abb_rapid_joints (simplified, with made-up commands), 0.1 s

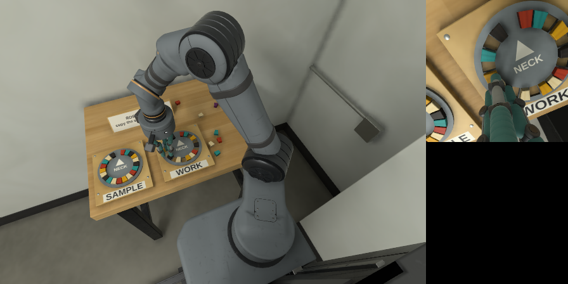R joints 30 -73 24 114 -11 48 14, 436 155 38, -1 2 -100, 26 -97 -2, 17. Torso joints 680. Base. Head -22 56. Camera 6 143 682, 52 -21 -83, -37 -93 0
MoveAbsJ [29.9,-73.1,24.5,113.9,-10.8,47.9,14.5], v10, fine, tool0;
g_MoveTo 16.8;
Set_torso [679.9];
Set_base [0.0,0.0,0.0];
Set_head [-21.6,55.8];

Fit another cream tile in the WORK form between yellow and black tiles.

MoveAbsJ [29.3,-72.9,24.7,113.6,-12.0,48.6,15.3], v30, fine, tool0;
g_MoveTo 11.4;
Set_head [-21.5,55.7];
